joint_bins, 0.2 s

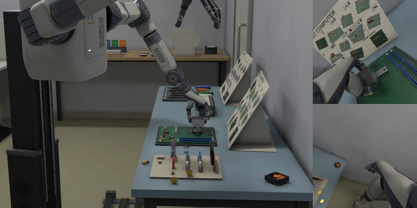R joints 112 18 -78 112 -100 102 -89, 451 18 1336, 0 0 -100, 100 0 0, 96, tips 15 -12 123, 21 106 124, 4 106 125, -13 107 122, -28 104 102. L joints 39 93 -99 84 86 7 15, 327 647 871, 0 2 -100, -97 -22 0, 48, tips 15 -15 124, 24 -78 125, 6 -78 125, -10 -43 56, -22 -42 51. Torso joints 844. Base. Camera 749 -1410 1431, -28 93 -23, 96 29 0

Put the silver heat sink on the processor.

128 128 128 128 128 128 128 255 128 128 128 128 128 128 128 128 128 128 128 128 128 128 128 127 126 127 125 130 129 127 90 128 128 128 128 128 128 128 128 128 128 128 128 128 128 128 128 128 128 128
